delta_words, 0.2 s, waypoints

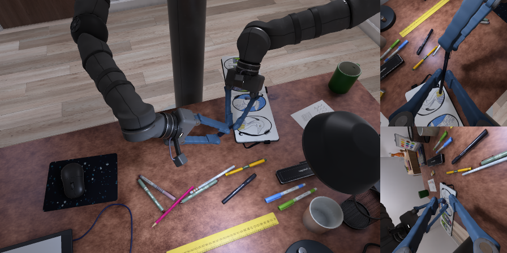R 76 647 433, 80 55 24, -52 83 -20, 30. L 124 683 493, -18 86 -48, -83 13 54, 8. Camera 772, -1 82 58, 100 1 0

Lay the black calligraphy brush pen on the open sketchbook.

R left 28 up 21 near 16 cw 4 tipleft 1 L right 15 down 6 away 16 tipaway 6 ccw 3 tipright 1 close 8
